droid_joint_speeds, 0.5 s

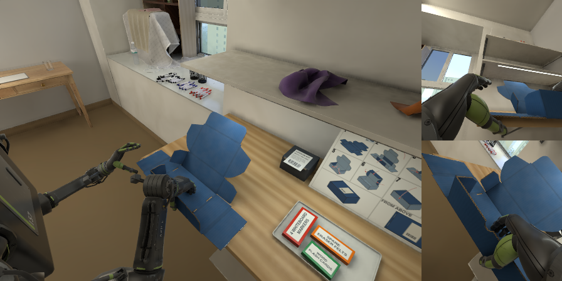R joints 23 13 -35 114 15 -88 14, 447 -47 887, 3 -3 -100, 89 46 1, 69, tips 15 5 125, 19 89 125, 3 90 125, -13 82 121, -27 85 109. L joints -14 5 22 88 140 -62 -92, 411 248 903, 71 -70 -9, -39 -27 -88, 96, tips 15 12 123, 21 -105 124, 4 -106 125, -13 -106 122, -28 -104 102. Torso joints 457. Base. Camera 230 -463 1518, 53 59 -61, 75 -66 1

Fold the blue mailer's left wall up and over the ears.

[0.00, 0.00, 0.00, 0.00, 0.00, 0.00, 0.00, 0.30, 0.000, 0.000, 0.000, 0.000, 0.000, 0.000, 0.000, 0.000, 0.000, 0.000, 0.000, 0.000, 0.000, 0.000, 0.000, 0.18, 0.15, -0.15, 0.05, -0.04, 0.28, 0.25, 0.00, 0.000, 0.000, 0.000, 0.000, 0.000, 0.000, 0.000, 0.000, 0.000, 0.000, 0.000, 0.000, 0.000, 0.000, 0.000, 0.000, 0.000, 0.000, 0.000]
